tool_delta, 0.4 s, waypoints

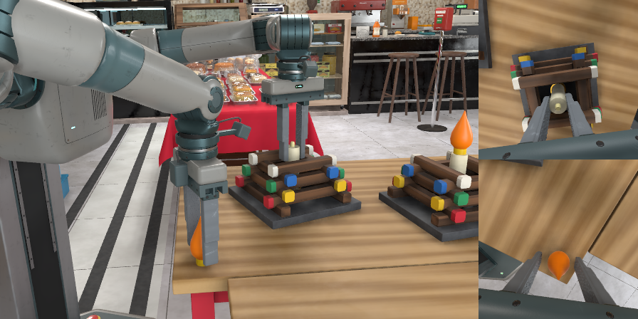R -72 382 718, -1 100 0, 43 1 -90, 66. L 111 299 987, 0 100 0, -90 0 -43, 31. Base. Camera 1213, -1 30 95, 100 2 0

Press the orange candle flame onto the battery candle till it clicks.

R500500501500500500464 L500500502500500500515 B500500500
